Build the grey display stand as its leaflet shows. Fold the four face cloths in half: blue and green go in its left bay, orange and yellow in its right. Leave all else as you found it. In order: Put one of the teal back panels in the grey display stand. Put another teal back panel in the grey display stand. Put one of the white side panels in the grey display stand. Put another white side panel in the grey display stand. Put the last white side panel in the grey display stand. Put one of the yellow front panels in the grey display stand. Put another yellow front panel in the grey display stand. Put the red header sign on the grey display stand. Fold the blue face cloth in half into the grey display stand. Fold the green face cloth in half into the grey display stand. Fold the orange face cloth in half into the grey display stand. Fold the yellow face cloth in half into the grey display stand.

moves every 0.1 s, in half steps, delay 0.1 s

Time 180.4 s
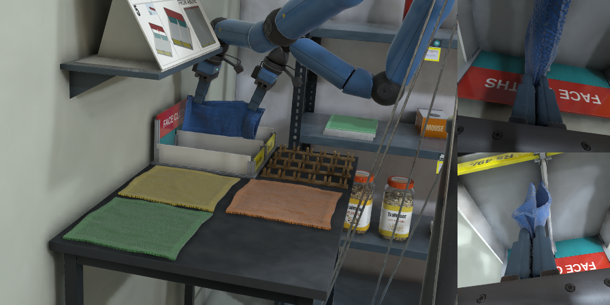C517 R523605710463593509475500403007e615578677 L482605721475597507474500403007e537537649

R496514473498502490500 L494514477
R494522463496500486500 L491520467499500498500
R492526458496500486500 L488526459
R491528456497500488500 L487528458
R493530457498500490500 L491530460
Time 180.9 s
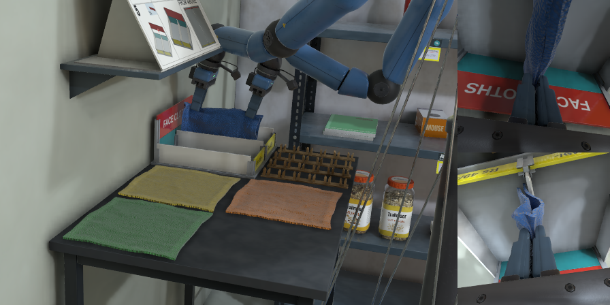C517 R522611702473596507474500403007e612577676 L480610713476597506475500403007e537544644

R494530459498500492500 L491530462502502499500
R494532459499498494500 L491530462
R492532459498500495500 L491532462503500501500
R493532461498500496500 L490532463504500500500
R493534461500500496500 L490534465
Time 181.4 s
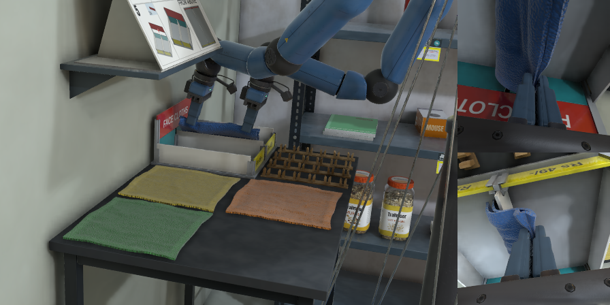C517 R519619692479598506474500403007e609576674 L478619703477597508475502403007e538553635

R493534461 L490534465504502500500
R491534462503500497500 L489532467507500497500
R491534462506500495500 L490532469509500496500
R492534464509500496500 L489534467511502495500
R494536463509498496500 L490534469511502495500
